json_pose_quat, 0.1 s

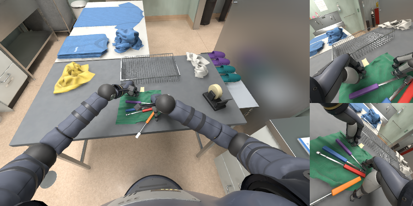R 498 -45 855, 1 4 -100, 100 7 1, 96, tips 15 -12 123, 21 104 125, 4 106 125, -12 107 122, -28 104 103. L 606 49 861, 6 -39 -92, -98 17 -14, 0, tips 14 -42 124, 22 -49 125, 4 -49 124, -12 -46 121, -27 -48 109. Base. Head -6 54. Camera 122 -7 1439, 58 -6 -81, -10 -99 0
{"right": {"position": [0.498, -0.045, 0.855], "rotation": [0.008, -0.682, -0.731, -0.016], "gripper": 0.096, "thumb": [0.015, -0.012, 0.123], "index": [0.021, 0.104, 0.125], "middle": [0.004, 0.106, 0.125], "ring": [-0.012, 0.107, 0.122], "little": [-0.028, 0.104, 0.103]}, "left": {"position": [0.606, 0.049, 0.861], "rotation": [0.100, 0.620, -0.759, 0.172], "gripper": 0.000, "thumb": [0.014, -0.042, 0.124], "index": [0.022, -0.049, 0.125], "middle": [0.004, -0.049, 0.124], "ring": [-0.012, -0.046, 0.121], "little": [-0.027, -0.048, 0.109]}, "base": [0.000, 0.000, 0.000], "head": [-0.102, 0.948]}

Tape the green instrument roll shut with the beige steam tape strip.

{"right": {"position": [0.499, -0.045, 0.859], "rotation": [0.008, -0.681, -0.732, -0.016], "thumb": [0.015, -0.012, 0.124], "ring": [-0.012, 0.105, 0.122], "little": [-0.028, 0.103, 0.103]}, "left": {"position": [0.605, 0.049, 0.858], "rotation": [0.102, 0.621, -0.758, 0.172], "thumb": [0.016, -0.052, 0.120], "index": [0.020, -0.041, 0.122], "middle": [0.004, -0.047, 0.124], "ring": [-0.013, -0.047, 0.122]}, "head": [-0.105, 0.947]}
